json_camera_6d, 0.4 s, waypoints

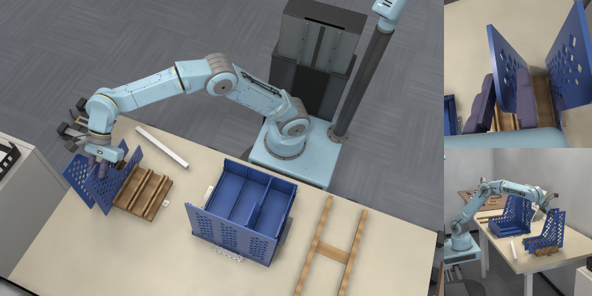R -372 64 1136, -26 93 27, -91 -33 24, 24. Base. Camera 1252, -1 -51 -86
{"arm": {"position": [-0.372, 0.064, 1.136], "rotation": [-0.308, 0.187, -0.933, -0.915, -0.328, 0.237], "gripper": 0.024}, "base": [0.000, 0.000, 0.000]}

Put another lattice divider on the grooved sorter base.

{"arm": {"position": [-0.372, 0.063, 1.136], "rotation": [-0.308, 0.187, -0.933, -0.915, -0.328, 0.237], "gripper": 0.000}, "base": [0.000, 0.000, 0.000]}
